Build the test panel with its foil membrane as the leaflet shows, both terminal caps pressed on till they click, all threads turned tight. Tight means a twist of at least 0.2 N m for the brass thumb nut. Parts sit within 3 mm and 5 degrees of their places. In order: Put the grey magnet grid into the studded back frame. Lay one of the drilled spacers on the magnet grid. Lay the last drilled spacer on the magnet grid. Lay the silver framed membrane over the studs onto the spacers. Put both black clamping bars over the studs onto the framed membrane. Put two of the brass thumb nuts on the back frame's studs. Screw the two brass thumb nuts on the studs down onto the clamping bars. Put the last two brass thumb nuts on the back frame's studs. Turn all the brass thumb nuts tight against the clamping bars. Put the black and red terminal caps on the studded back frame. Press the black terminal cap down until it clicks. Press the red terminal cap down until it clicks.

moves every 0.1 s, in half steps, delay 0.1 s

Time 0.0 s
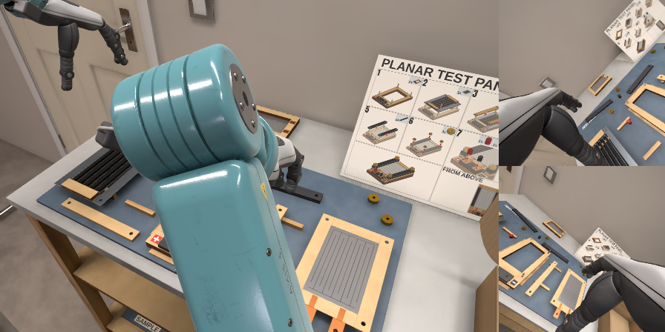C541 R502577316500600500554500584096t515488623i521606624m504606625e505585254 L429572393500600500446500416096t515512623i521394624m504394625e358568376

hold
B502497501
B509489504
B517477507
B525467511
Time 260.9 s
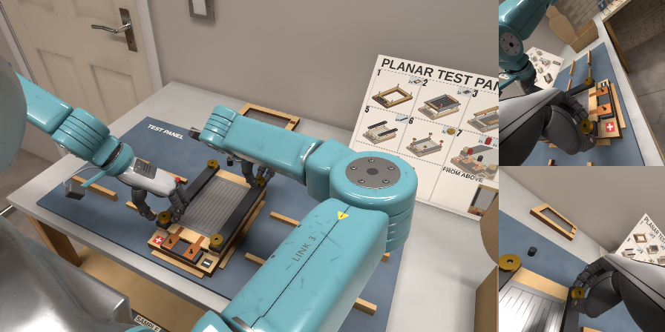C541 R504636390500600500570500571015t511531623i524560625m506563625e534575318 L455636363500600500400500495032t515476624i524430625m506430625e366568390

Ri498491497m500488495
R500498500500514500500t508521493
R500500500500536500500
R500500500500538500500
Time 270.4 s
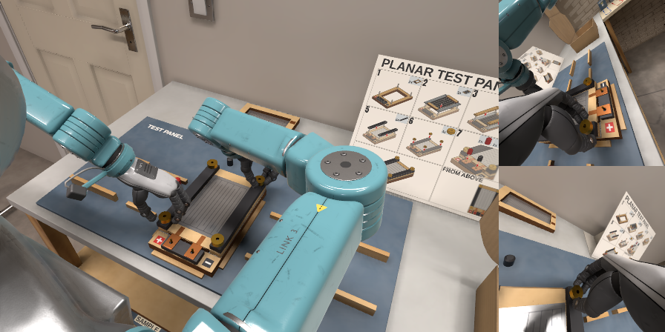C541 R504636390500600500590500544014t509533623i525562626m506560624e528577323 L456636363500600500400500494032t516477624i523430625m506430625e366569390

Rt516517494i497488496
R499500502500514500500
R498500504500536500500
R497500503500540500500i497487495m499496498
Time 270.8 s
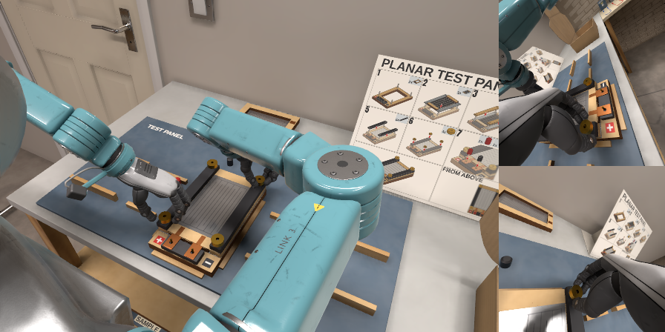C541 R505636390500600500594500534013t510532623i524563626m506558623e526577325 L456636363500600500400500494032t516477624i523430625m506430625e366569390

R496500505500524500500
hold
Rt513519493i497485494
Rt508521492i497484494m500495498
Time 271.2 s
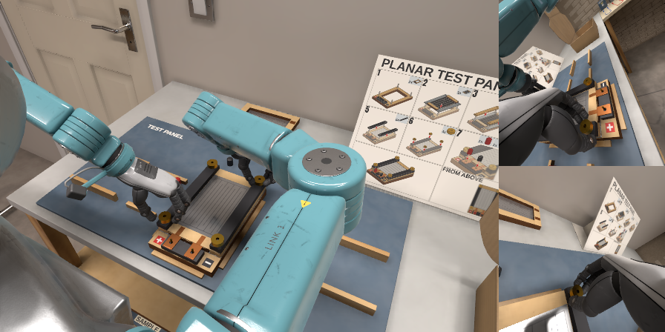C541 R504636390501600500597500524016t518531624i525564626m505560624e523578326 L455636363500600500400500494032t516477624i523430625m506430625e366569390

Rt506516495i497487496m500496499 Lt500498500i500503500m500502500
R500498504500500500500t502506499i499496499m500499500 Lt500492500i500508500m500508500
R500496504500494500500t500499500i500501500m500501500 L501500503t500498500i500501500m500501500
R500486504500470500500t500499500i500502500m500501500 Lt500491498i500504499m500504499
R500478504499446502500t500499500i500503500m500502500 L502500501500506500500t499498500i500505500m500504500
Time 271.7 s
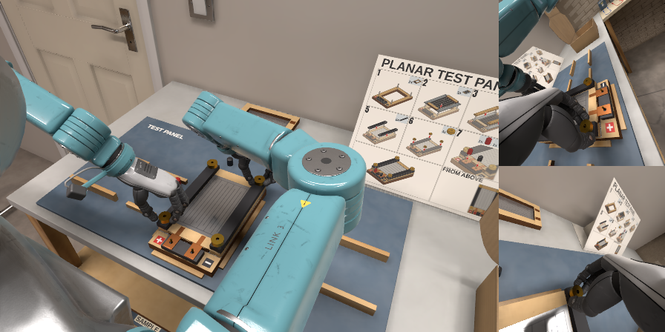C541 R504636390501600500597499526018t517530624i524564626m505561624e523578326 L456636363500600500400500494023t516472624i523435626m506434625e366569390

R500478500499436502500t500498500i500503500m500502500e550476466 L500502500500526500500t499502500i500504500
R501486498500438500500t500495500i500505500m500506500e546480466 L500502500500546500500t500501500i500499500m500499500
R500494500500460500500t499495500m501506501 L499502502500558500500t501490497i499503498m500502498
R500498500500484500500m501505501 L499500502500564500500t502482495i499508497m500506497
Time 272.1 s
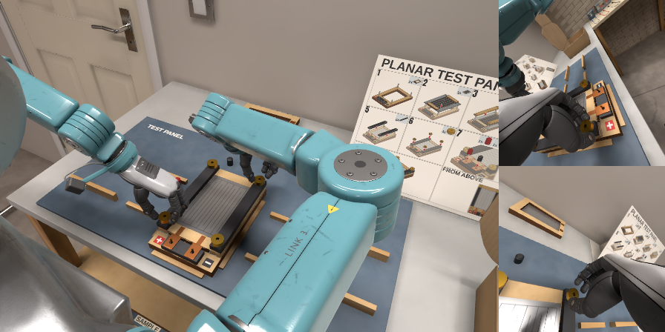C541 R504632391501600500576500565027t517526624i524570626m505566624e533573319 L456636363500600500401500516021t515472624i524435625m506436625e367565390

R500500500t499498500i499500500 L499500502500566500500t502479493i499511496m499509496
Rt499499500m500502500 L501498498500562500500t500485495i499511497m500507497
L501498498500540500500t498489497i499510498m500505499
Rm500501500 L501498498498518499500t497489497i498509498
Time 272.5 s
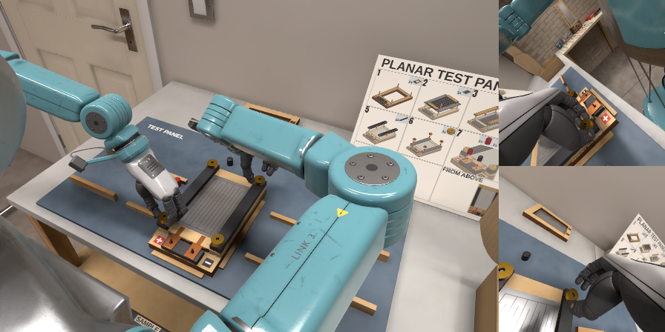C541 R504632391501600499574500568032t516523624i524570626m506570625e534573319 L456636364500600500417500556016t519468623i524436625m506439624e370570390

Lt496486495i498510497
Lt496483494i498511496m500505497
Lt496481493i498512496m500506497
hold
hold
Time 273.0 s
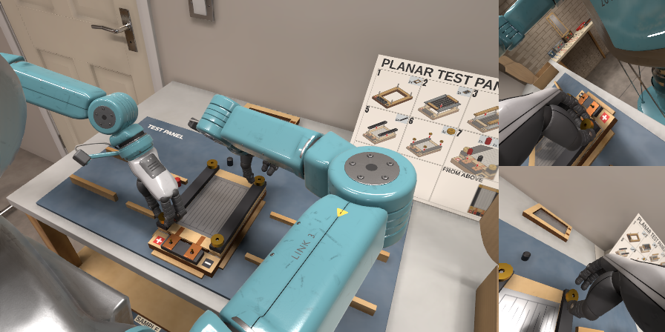C541 R504632391500600499574500567032t516523624i524570626m506570625e534573319 L456636364500600499419500559015t519468623i524436625m505439624e370570390

R498500499 Lt495482493
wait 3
R500500500500484500500 L500498500502522501500
R500500500500470500500 L500498500502542501500t494482493
R503500499502476501500 L501498498500536500500
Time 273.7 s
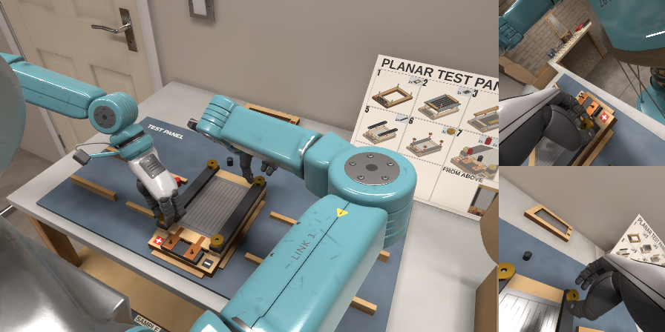C541 R504632391501600499569500573032t516523624i524570626m506570625e535574317 L456636364500600500425500567015t519468623i524436625m505439624e372572391

R502498501502490501500
R498498499
Lt492482494m501504498
L499498497500502500500
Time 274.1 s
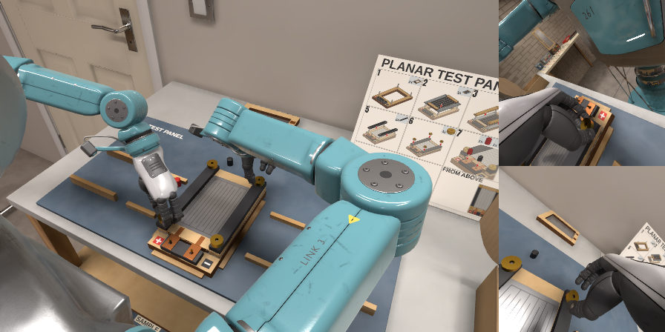C541 R504632391500600500563500578032t516523624i524570626m506570625e537574316 L456636364500600500433500574016t519468623i524435625m505440624e373573391

Lt496491497i499507498m501502499
Lt500500499i499500500m499500500
Lt500501500i500499500m500499500
Lt500501500i500499500m500498500
Lt500501500i500498500m500497500
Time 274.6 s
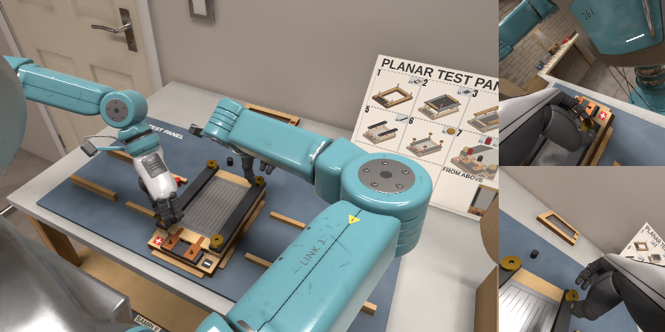C541 R504632391500600500563500578032t516523624i524570626m506570625e537574316 L456636364500600500433500575020t519471624i524433626m505438624e373573391

Lt500502500i500497500m500497500
Lt498505500i500497500m501493500
Lt497505501m501493501
Lm501495501
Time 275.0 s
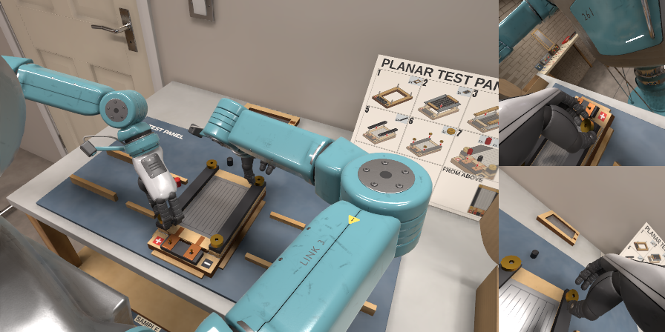C541 R504632391500600500563500578032t516523624i524570626m506570625e537574316 L456636363500600500434500575029t518475624i524430626m506431624e373573391

hold
Lt499501500
Lt499500500
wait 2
R500500500500486500500 Lt499495500i500506500m500505500
R498500499500470500500 L499502497m500510500
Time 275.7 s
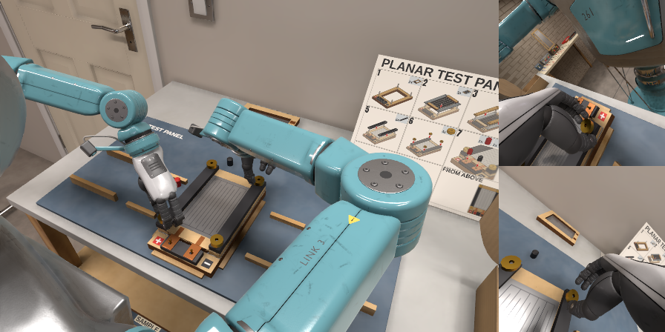C541 R504632391500600500563500578032t516523624i524570626m506570625e537574316 L456636363500600500434500575032t516477625i524430626m506430625e373573391

R499504497500442500500e532498468 Lt500495500i500506500m500505500
R500510500500422500500 L498500499500506500500t500495500i500505500m500505500
R502518501500430500500 L500500500500526500500t500500499i500502500m500501500
R502524501500450500500 L500500500500546500500t501492498i499505498m500505498e539510502
